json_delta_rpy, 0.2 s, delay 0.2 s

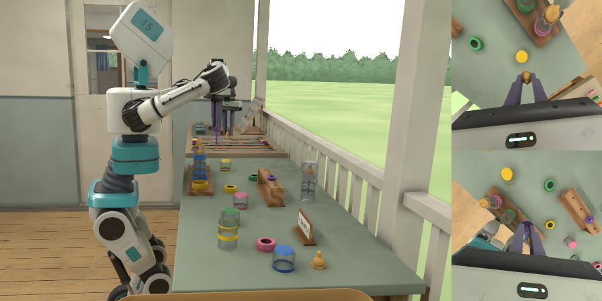R 393 -29 258, 1 0 -100, 47 -88 1, 14. L 507 191 186, 0 0 -100, -75 66 0, 24. Base. Camera 24 -1574 493, 25 94 -21, 97 -25 2

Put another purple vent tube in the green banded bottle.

{"right": {"position": {"x": -23.3, "y": 24.0, "z": -1.6}, "rotation": {"roll": 0.0, "pitch": 0.3, "yaw": 6.6}, "grip": 0.09}, "left": {"grip": 0.18}}
